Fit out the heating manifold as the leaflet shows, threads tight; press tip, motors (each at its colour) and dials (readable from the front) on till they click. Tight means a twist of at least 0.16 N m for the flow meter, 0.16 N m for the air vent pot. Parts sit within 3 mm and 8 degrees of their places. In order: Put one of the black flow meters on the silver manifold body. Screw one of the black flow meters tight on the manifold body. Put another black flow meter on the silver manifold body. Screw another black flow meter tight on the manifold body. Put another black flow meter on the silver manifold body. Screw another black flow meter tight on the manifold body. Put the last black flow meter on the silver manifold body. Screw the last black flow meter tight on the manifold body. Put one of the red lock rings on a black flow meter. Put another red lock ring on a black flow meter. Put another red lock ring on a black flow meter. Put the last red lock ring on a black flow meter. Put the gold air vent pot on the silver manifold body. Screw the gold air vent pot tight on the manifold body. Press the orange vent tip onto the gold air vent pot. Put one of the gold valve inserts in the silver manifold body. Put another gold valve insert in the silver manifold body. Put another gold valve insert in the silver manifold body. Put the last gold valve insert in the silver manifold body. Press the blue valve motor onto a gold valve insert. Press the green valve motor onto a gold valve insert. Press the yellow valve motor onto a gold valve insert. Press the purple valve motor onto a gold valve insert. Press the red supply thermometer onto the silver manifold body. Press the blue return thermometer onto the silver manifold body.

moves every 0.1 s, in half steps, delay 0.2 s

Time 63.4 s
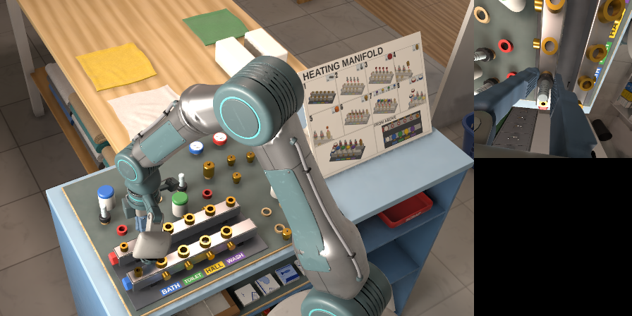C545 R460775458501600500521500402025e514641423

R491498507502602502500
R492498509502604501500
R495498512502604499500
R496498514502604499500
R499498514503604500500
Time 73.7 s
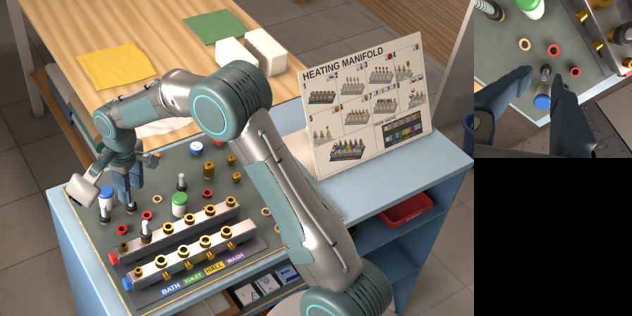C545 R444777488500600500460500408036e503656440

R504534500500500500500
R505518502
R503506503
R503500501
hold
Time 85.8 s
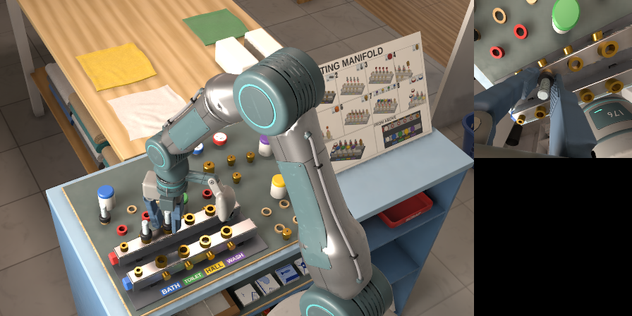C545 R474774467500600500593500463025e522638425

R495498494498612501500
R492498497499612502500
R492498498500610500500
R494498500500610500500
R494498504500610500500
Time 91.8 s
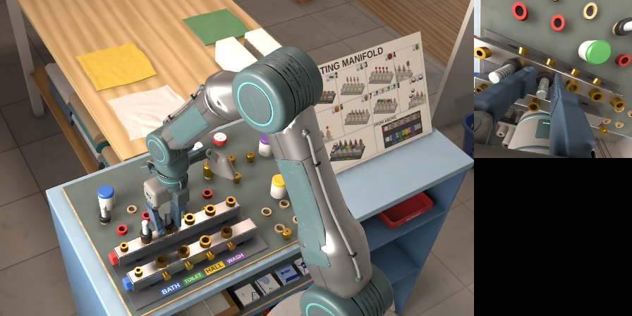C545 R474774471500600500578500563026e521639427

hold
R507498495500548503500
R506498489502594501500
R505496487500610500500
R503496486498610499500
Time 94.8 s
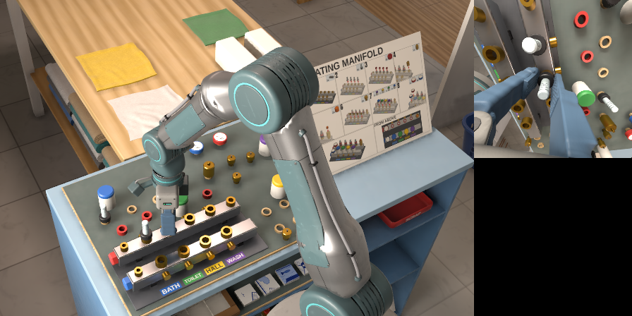C545 R472775472499600501513499599025e520640428

R511496496497558497515
R508496498497530499507
hold
hold
R500498500500496500500
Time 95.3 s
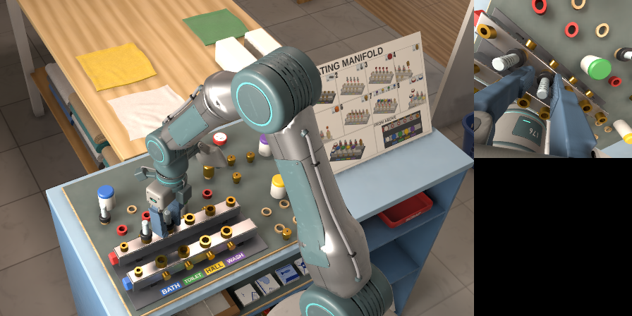C545 R474774471500600500557500582032e521639428

R500498500500484500500
R500498500500472500500
R499498503500466500500
R497498504500464500500
R496498502500464500500
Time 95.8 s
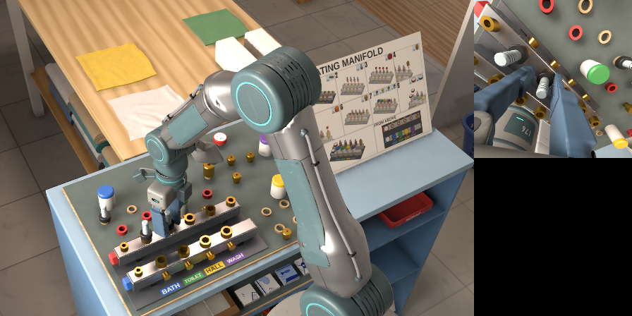C545 R473774472500600500541500591032e521640428

R496498501501460502500
R494496502501436502500
R492496500500410500500
R488498497500396500500
R489500494500394502500
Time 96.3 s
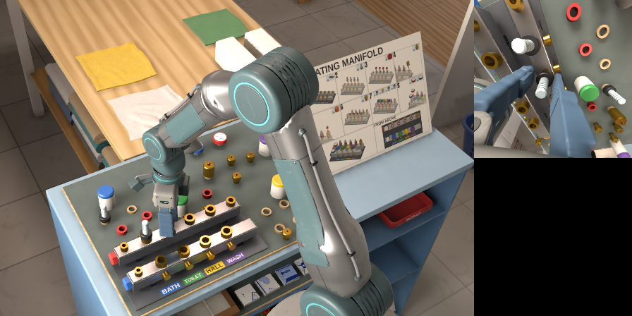C545 R471774473500600500487500599032e519640429

R490498492499394502500
R492496490499394502500
R494496489499394501500
R496498488500396503500
R498498486501396502500
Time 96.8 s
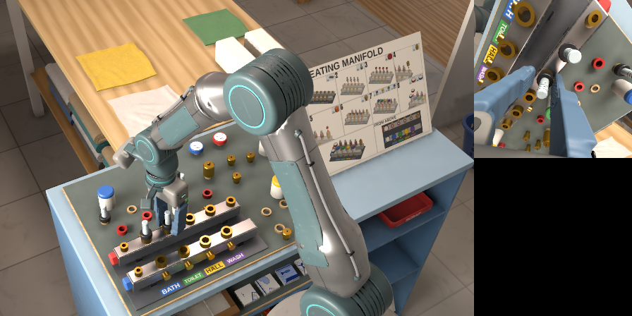C545 R468774471500600500409500541032e518641428

R501498485500394500500
R504498486498394500500
R507498485498394502500
R510498487499394502500
R512496489499394502500
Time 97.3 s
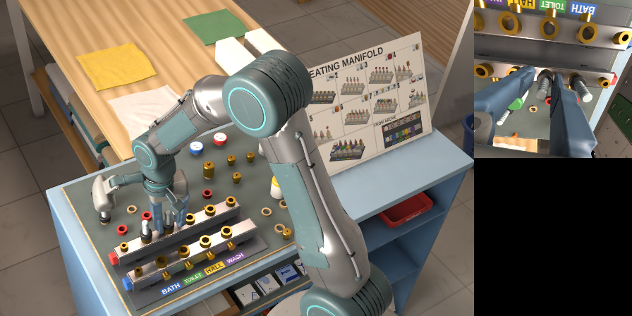C545 R468775467500600500416500445032e518640426

R514496491500394500500
R515498494500394500500
R516498496500396500500
R516498499498396500500
R516498502498394500500
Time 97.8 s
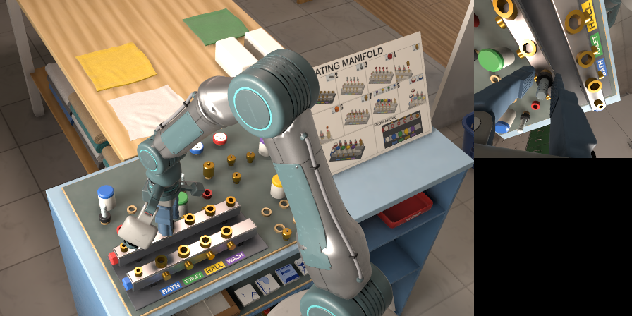C545 R471774465500600500502500400032e520639425

R516498503500394500500
R515498506502394501500
R511496508500394500500
R510496510500394500500
R507498512500394500500
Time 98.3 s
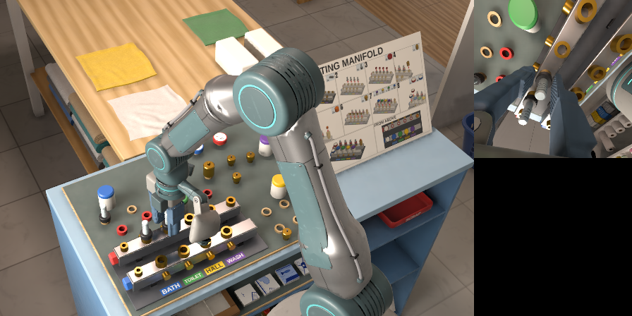C545 R475774466500600500585500448032e522638425

R505498513500394500500
R502498512500398500500
R500498508502418500500
R499498506502442500486
R499498502502470501500
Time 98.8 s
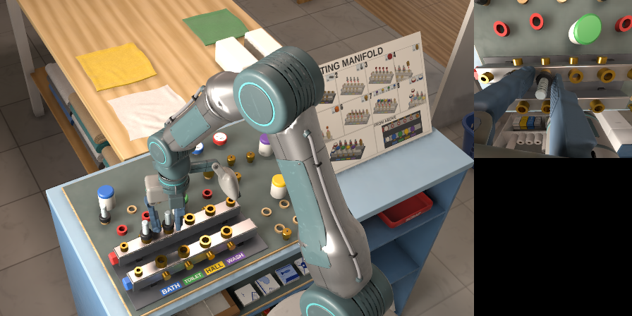C545 R475775470500600500593500538032e522639427

hold
hold
hold
R504496500
R504496500499500502500
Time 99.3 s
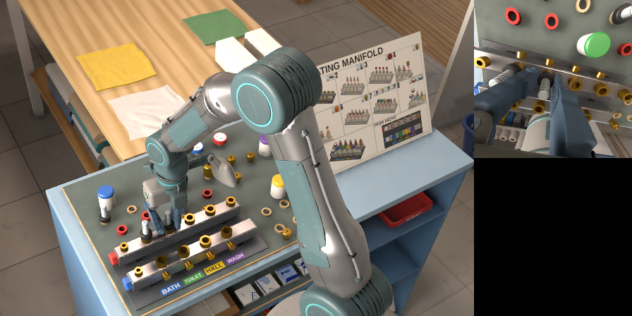C545 R474775470500600500586499550025e521639427

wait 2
R505496496499546502500
R506496490499592502500
R503496488499610502500
R502496488500610500500
R500496488500610500500
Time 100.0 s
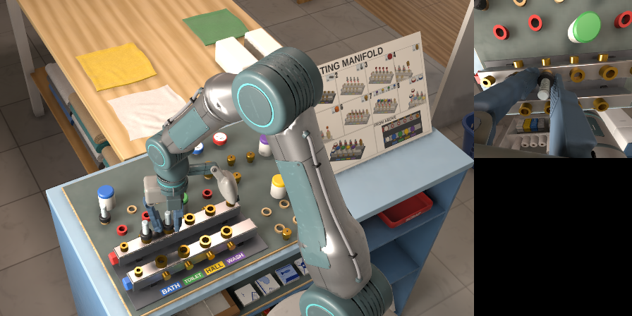C545 R475775468500600500600500499025e521639426

R498496490498610500500
R496496491498610501500
R495496494500610500500
R493496496500610500500
R492496498500610500500
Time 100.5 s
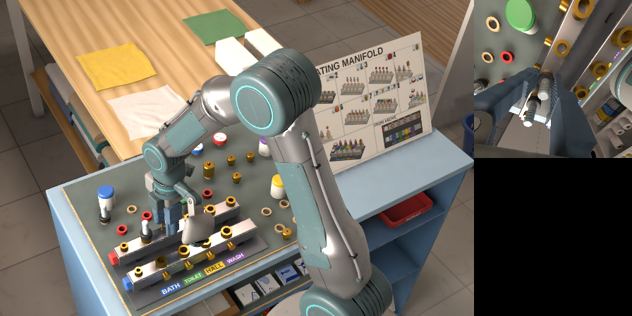C545 R473775466501600500551500414025e520639425

R492496499500612500500
R492496503502612500500
R494496505502610500500
R495496506501610502500
R496496509503610501500
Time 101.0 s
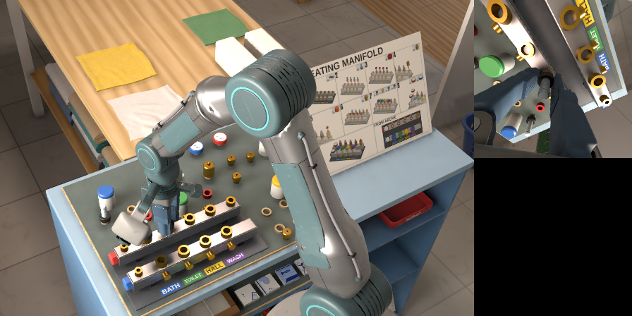C545 R470775466501600499462500408025e519639426

R498496510502610499500
R501496511503610500500
R504496511503608499500
R505496512502608499500
R508496510502610498500
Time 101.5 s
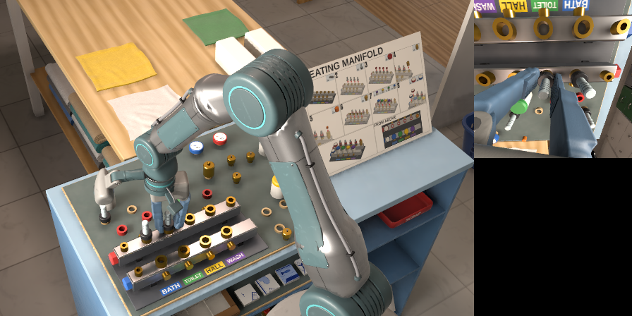C545 R468775469499600499401499485025e518640427

R510496511502610498500
R512496508501608497500
R513496506501606497500
R514496503499604496500
R512496503499586497500
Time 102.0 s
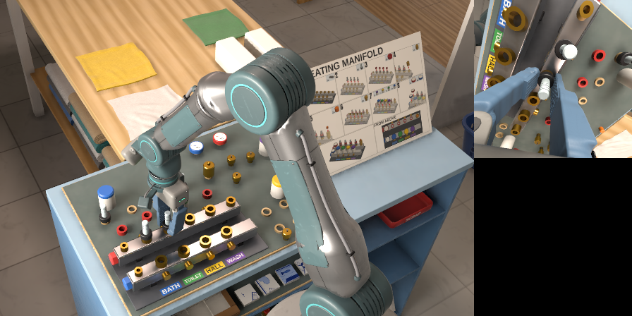C545 R470775472499600500444499583025e519640428

R510496502499564497500
R504496499500536500500
R502496500500514500500
hold
hold
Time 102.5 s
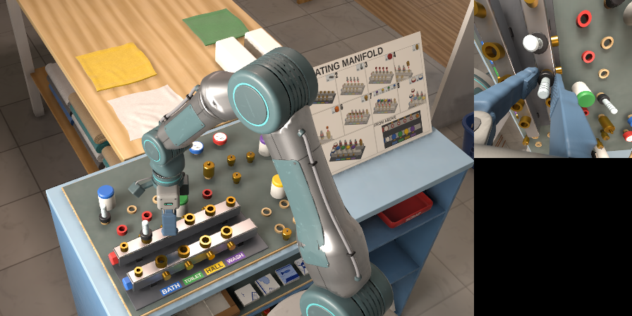C545 R472775472500600500489500599025e520640429

R500496500498502500515
R500496500498502500509
R500496500500500500500
hold
hold
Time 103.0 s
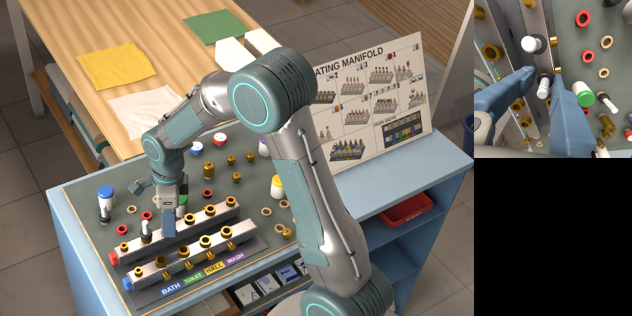C545 R471775472500600500490500599039e520640429

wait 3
R502496502
R502490504
R502474504
R502456500
R502438498
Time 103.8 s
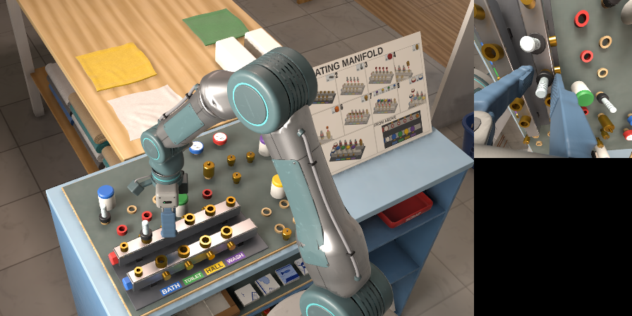C545 R471774473500600500490500599034e520640428

R502434502500496500505
R503454514500482500500
R503480528500464500500
R502496551500436500497
R502498566500412500500
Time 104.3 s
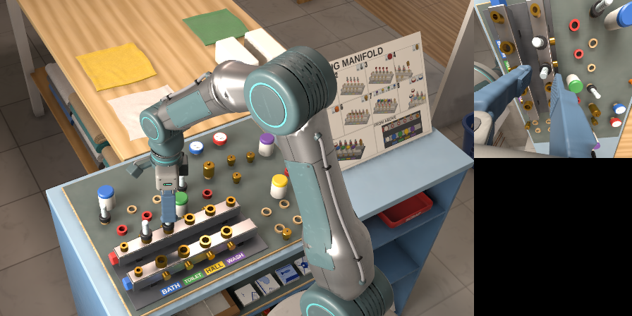C545 R472761474500600500484500599039e526636424

R504498575499400502500
R503498578499396502500
R503498581501394501500
R503504578501396502500
R503522568501406502500
